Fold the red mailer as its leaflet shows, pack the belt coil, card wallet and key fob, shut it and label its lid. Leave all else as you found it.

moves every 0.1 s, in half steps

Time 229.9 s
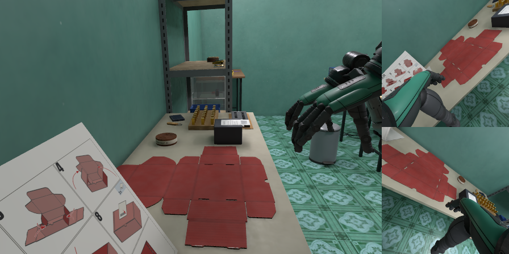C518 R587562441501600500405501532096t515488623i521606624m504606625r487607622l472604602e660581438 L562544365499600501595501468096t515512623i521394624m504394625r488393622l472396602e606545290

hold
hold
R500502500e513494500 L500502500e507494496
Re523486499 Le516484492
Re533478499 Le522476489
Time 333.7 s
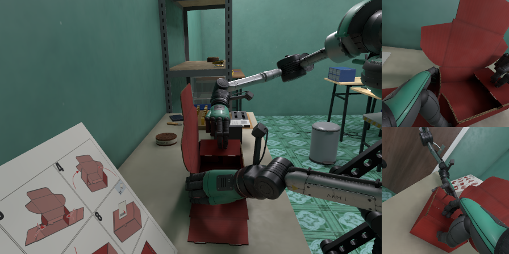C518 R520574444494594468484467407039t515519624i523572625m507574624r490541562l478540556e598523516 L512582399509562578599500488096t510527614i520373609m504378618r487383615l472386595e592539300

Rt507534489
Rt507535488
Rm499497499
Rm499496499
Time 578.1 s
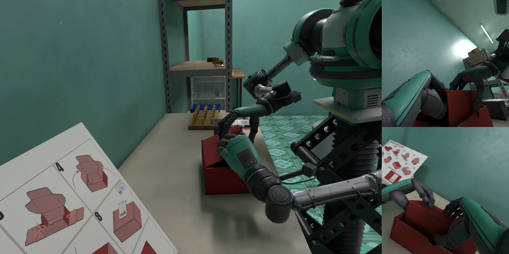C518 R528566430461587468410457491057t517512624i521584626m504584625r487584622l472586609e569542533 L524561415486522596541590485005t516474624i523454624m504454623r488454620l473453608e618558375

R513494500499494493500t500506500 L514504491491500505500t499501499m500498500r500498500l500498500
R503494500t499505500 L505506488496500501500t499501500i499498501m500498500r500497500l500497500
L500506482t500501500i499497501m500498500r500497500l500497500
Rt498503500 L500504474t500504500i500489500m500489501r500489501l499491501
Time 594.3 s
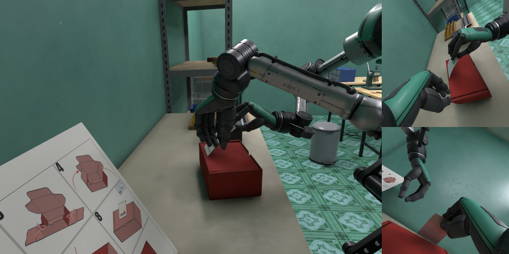C518 R523554429410542490458409499000t515542623i521551626m501552624r487547621l472549609e613533508 L514552395500600500533500406004t515463624i521443625m504444625r488443622l472441609e586529328

R514520501
R517522502e503502500 L499504514
R517524502i497472484 L495514541
R514524501 L492524566
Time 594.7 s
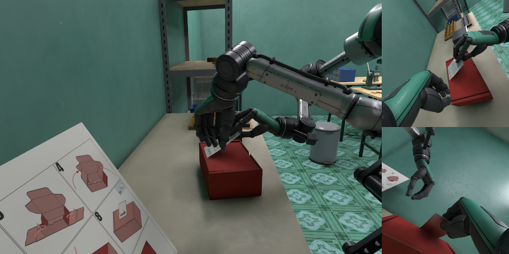C518 R526560429410542490458409499000t515542623i521551626m501552624r487547621l472549609e614534507 L513553399500600500533500406004t515463624i521443625m504444625r488443622l472441609e585529331

R515528503 L491528577
R515526503 L491528580500498500500
R514524501 L491528580
R510518500t506536479 L494530575
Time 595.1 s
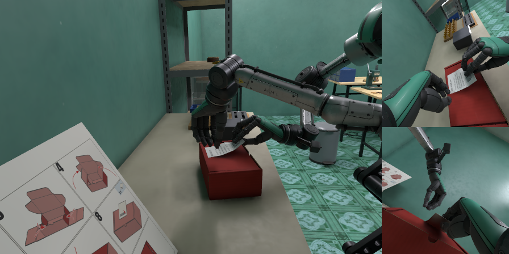C518 R529566429410542490458409499000t515542623i521551626m501552624r487547621l472549609e616536507 L511559416501600500534500406004t515463624i521443625m504444625r488443622l472441609e582528344

L495532563
L495536548
R500500500 L496536529
L499534514
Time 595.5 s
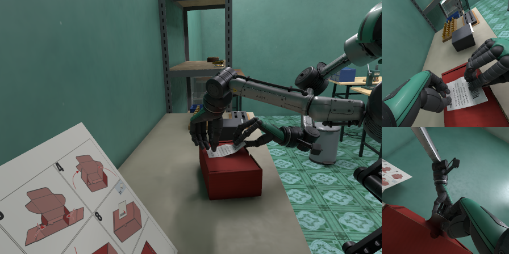C518 R530567429410542490458409499000t515542623i521551626m501552624r487547621l472549609e616537507 L510567427501600500534500406004t515463624i521443625m504444625r488443622l472441609e582527353

L501532504
L502528499t500498499i500499500m500499500
L502528499t501493498i500501500m500501500
Lt501489497i500504499
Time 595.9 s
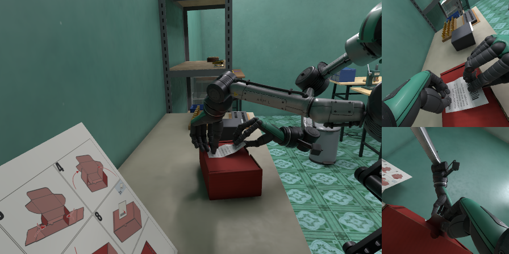C518 R530567429410542490458409499000t515542623i521551626m501552624r487547621l472549609e616537506 L510568427500600501534501406006t515464624i521443625m504444624r488443622l472441609e582527355

Lt502483494i500507498m500503499
Ri497471483m504488493 Lt502480493i500507497m500503499
Rt503519492i498485493m503493497 Lt502487496i500503499r500504500l500505500
Rt501500500i501500500m499500500 Lt501493499i500498501m500499501
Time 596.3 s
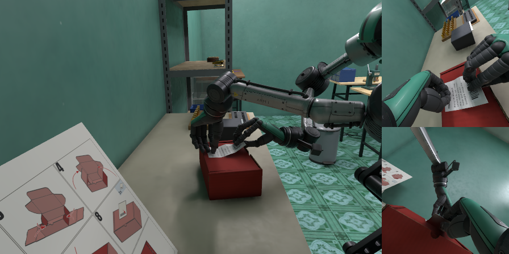C518 R530567429410542490458409499000t515542623i522550626m503552624r487547621l472549609e616537506 L510569427500600500534500406000t515459623i521448623m504447623r488444622l472442610e582528354

Rt500499500i499501500m499501500r500501500l500501500 Lt501497499i500497501m500497501
Rt499499499i498502500m499502499r500502500l500502500
Rt500499500i499502500m499502500r500503500l500503500 L500526500
Rt500499500i499503500m499503500r500504500l500504500 L500526500
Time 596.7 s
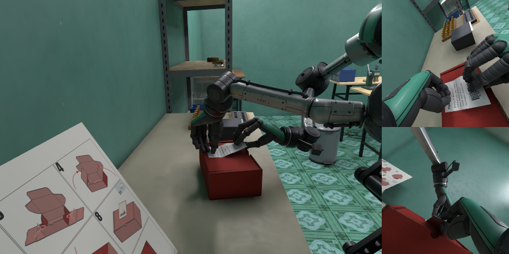C518 R530567429410542490458409499000t515539623i522552626m501554624r487549621l472551609e616537506 L510569427500600500533501406000t515460623i521448623m504446623r488447622l472446609e582528354

Rt500491500i499512500m500508500r500511500l500513500
Rt500487500i500513500m501510501r500516501
Rt500486500i500509500m501508501l500512500
Rt501490500m502504501r500507500
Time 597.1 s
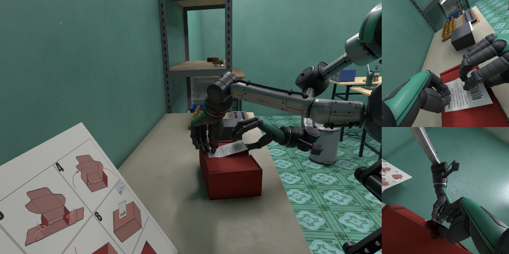C518 R530566429410542490458409499021t514528624i521565626m502564625r487564622l472564609e616537507 L510569427500600501533501406000t515460623i521447624m504445624r488447622l472446609e582528354

hold
Rm502501500
Rt501493501
Rt501492501
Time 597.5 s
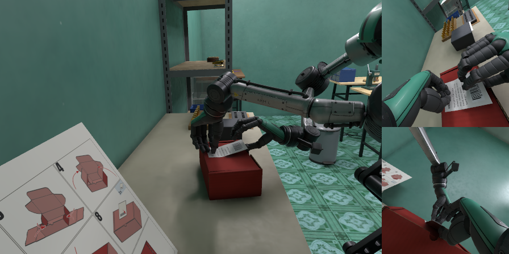C518 R530566429410542490458409499023t515527623i521565626m504565625r487566621l472567609e616536507 L510569427500600501533501406000t515460623i521447624m504445624r488447622l472446609e582528354

R498504501
R498504501
R498504501t501493501
R498504501
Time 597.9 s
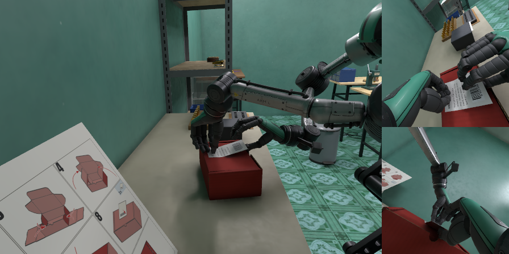C518 R530566429410542490458409499025t515525624i521565626m504566625r487566621l472567609e616536507 L510569427500600501533501406000t515460623i521447624m504445624r488447622l472446609e582528354

R498504501t502495501
R498504501
R498502501t502497501
R497502503
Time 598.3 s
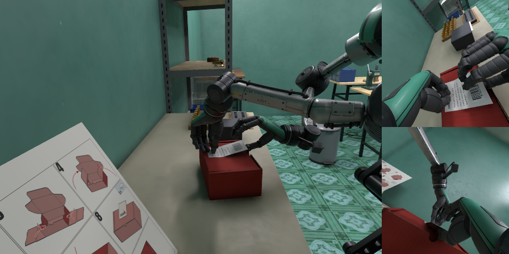C518 R530565429410542490458409499027t516523625i521565626m504566625r487566621l472567609e616536507 L510569427500600501533501406000t515460623i521447624m504445624r488447622l472446609e583528354

R497502503t501499501
R497500503t500500501
Rt500501500
R500500503t499504499
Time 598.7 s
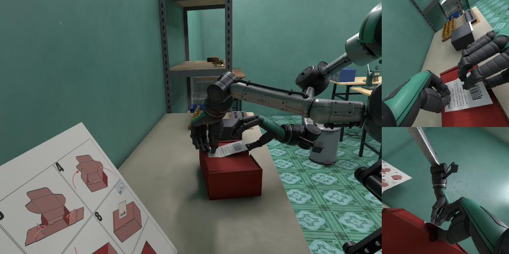C518 R531565429410542490458409499028t516522626i521565626m504566625r487566621l472567609e616536507 L510569427500600501533501406000t515460623i521447624m504445624r488447622l472446609e582528354

R503502503t499506499
R507502502
R507502502
R507500502
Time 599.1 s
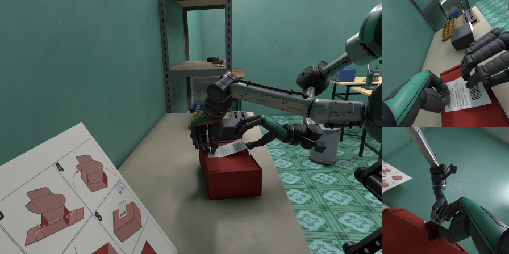C518 R533565429410542490458409499022t515528625i521565626m504566625r487566621l472567609e617536508 L510569427500600501533501406000t515460623i521447624m504445624r488447622l472446609e582528354

R508500504
R510498502
R511496501
R513494503
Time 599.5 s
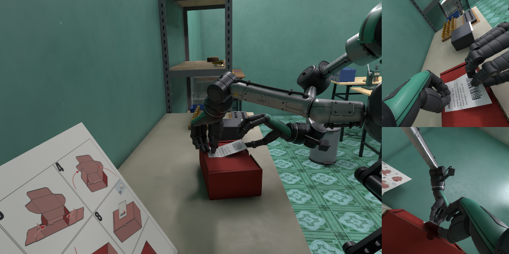C518 R535564429410542490458409499022t515528625i521565626m504566625r487566621l472567609e618536509 L510569427500600501533501406000t515460623i521447624m504445624r488447622l472446609e582528354

R509496505
R503500503
hold
hold
hold
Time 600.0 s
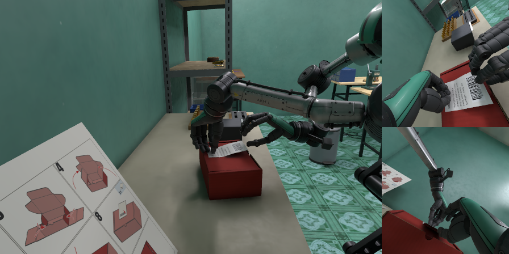C518 R537563430410542490458409499022t515528625i521565626m504566625r487566621l472567609e619536510 L510569427500600501533501406000t515460623i521447624m504445624r488447622l472446609e582528354

hold
R494504502
R493506504e494496499
hold
hold
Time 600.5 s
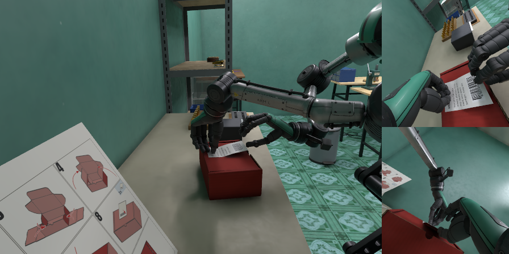C518 R537564430410542490458409499022t515528625i521565626m504566625r487566621l472567609e618535510 L510569427500600501533501406000t515460623i521447624m504445624r488447622l472446609e582528354

R498500504 L500522500
R507486518t500494500i500506500m500506500r500506500l500506500 L500512500
R514474535t500489500i500512500m500511500r500512500l501511500 L502498499
R505474563t500487500i500513500m500513500r500513500l501511500 L507490499500500500500
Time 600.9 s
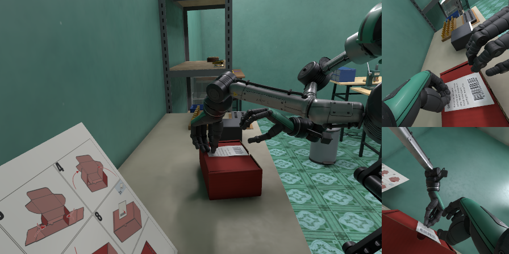C518 R538560435410542490458409499038t515521625i521573626m504574625r487574621l473576609e621532513 L510568427500600500533500406000t515458622i521445624m504445624r488447622l472446609e582528354

R493478583m500508500l501507500 L514482501t500497500r500496500l500496500
R482474592l500505500 L528484503t500496499i500501499m500501500e504508476
R472468592 L541490503t500505502i500499501m500499501
R465464590 L540502501t500506502
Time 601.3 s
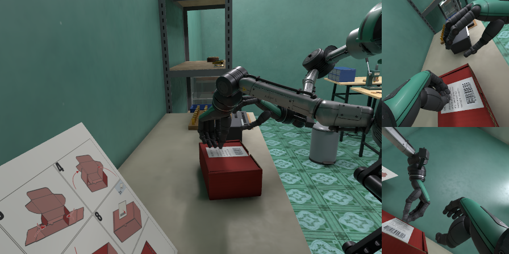C518 R534554455410542490458409499050t515514625i521579626m504579625r487580621l473582609e629521523 L517566428499600500533501406000t515459623i521444625m504444625r488444622l472442609e584530349

R461462589 L533512502l500499500
R463464582 L521520504
R467468571 L511524501
R483480542 L504516499
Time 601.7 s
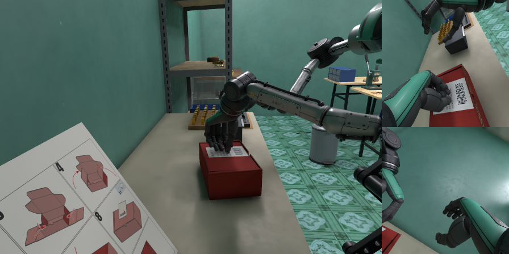C518 R527547472410542490458409499050t515514625i521579626m504579625r487580621l473582609e635511528 L521569428499600501534501406003t515462624i521444625m504444625r488443622l472441609e586534347

R502502493 L500500500
hold
hold
hold
hold
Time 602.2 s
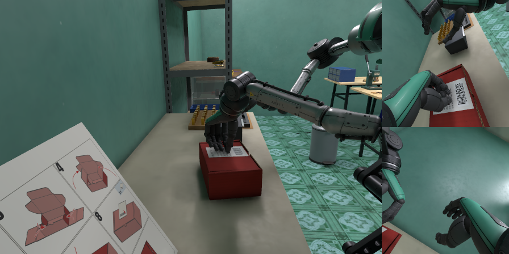C518 R528548469410542490458409499050t515514625i521579626m504579625r487580621l473582609e635511528 L521569428500600500533500406003t515462624i521444625m504444625r488443622l472441609e586534347

R499496511 L500506500
R497492518 L500508500
R497492515 L500502500
R498498507499500498500 L500494500
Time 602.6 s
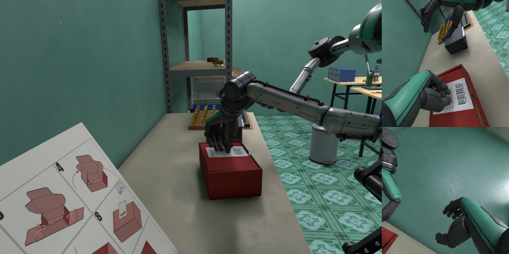C518 R527546472410542490458409499050t515514625i521579626m504579625r487580621l473582609e636510529 L521569428500600500533500406003t515462624i521444625m504444625r488443622l472441609e586534347

L506486501
L516480500
R502498499 L528486503
L534494503
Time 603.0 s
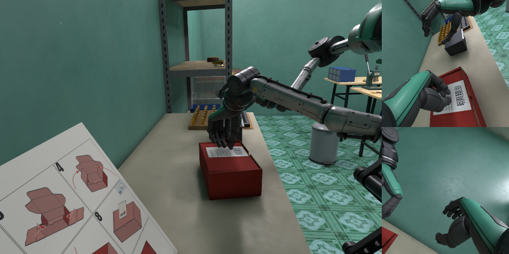C518 R527546472410543490457410499050t515514625i521579626m504579625r487580621l473582609e636510529 L524566429500600500533501406004t515462624i521444625m504444625r488443622l472441609e586534345

L533504502
L525512503
L517520502
L508522501
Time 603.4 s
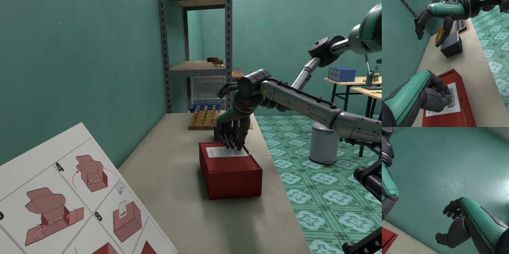C518 R527546472410543490457410499050t515514625i521579626m504579625r487580621l473582609e636510529 L529567429500600500533501406004t515462624i521444625m504444625r488443622l472441609e588537343

L503516500
hold
hold
hold
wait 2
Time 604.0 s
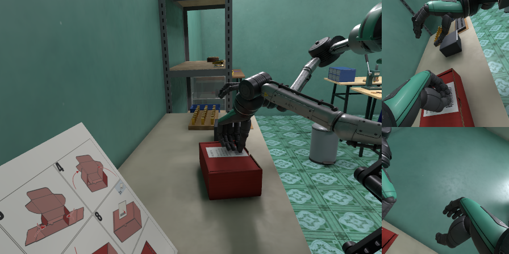C518 R527546472410543490457410499050t515514625i521579626m504579625r487580621l473582609e636510529 L530569429500600500533501406004t515462624i521444625m504444625r488443622l472441609e589538343

R502498499
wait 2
R500500500 Lt500501500
Lm499499501
L499504498t500503500i500497500m499497501r500498500l500498500
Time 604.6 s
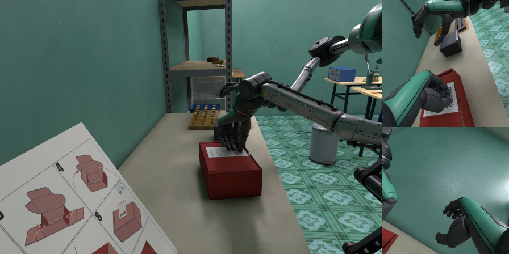C518 R528546472410543490457410499050t515514625i521579626m504579625r487580621l473582609e636510529 L530569429500600500533501406004t515463624i521444625m504444625r488443622l472441609e589538343

L499478498t500509500i500491500m499490501r500492500l500493500
L496448493t501517499i500486500m500486500r500491500l499489500
L499434464t500517500i500484500m501483500r500487500l500488500
L503438431t500515500i500485500m501485500r500485500l499485500
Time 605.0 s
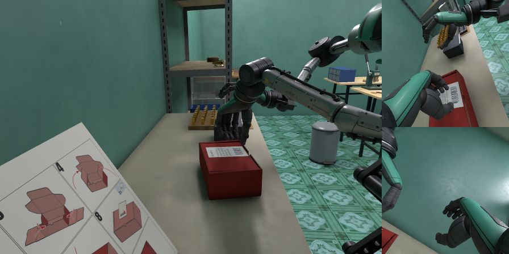C518 R528546472410543490457410499050t515514625i521579626m504579625r487580621l473582609e636510529 L530559424500600500534500406037t515480624i521428625m504427625r488431622l472428610e587535341

L504452407r500488500l501488500
L502464395r500492500
L502468392
L503468394
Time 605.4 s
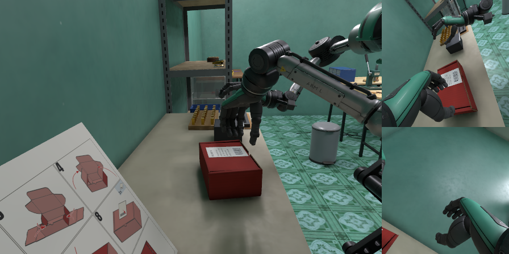C518 R528546472410543490457410499050t515514625i521579626m504579625r487580621l473582609e636510529 L530552405499600501534501406050t515486624i521421625m504420626r488421622l473418610e590534326

L506470400
L505474411
L503484443
hold
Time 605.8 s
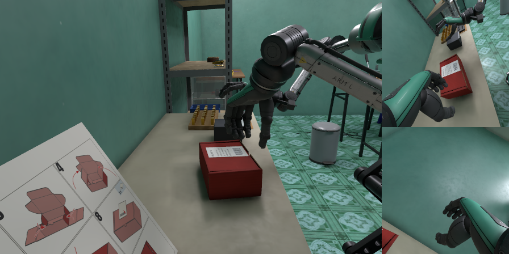C518 R528546472410543490457410499050t515514625i521579626m504579625r487580621l473582609e636510529 L531546386499600501533501406051t515486624i521421625m504420626r488420622l473418610e595533314

L499500498
hold
hold
hold
hold
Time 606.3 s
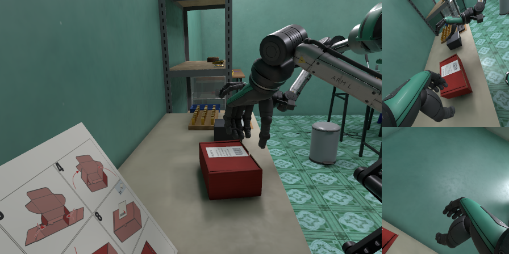C518 R528546472410543490457410499050t515514625i521579626m504579625r487580621l473582609e636510529 L530546387500600500533500406051t515486624i521421625m504420626r488420622l473418610e595532314

hold
hold
hold
hold
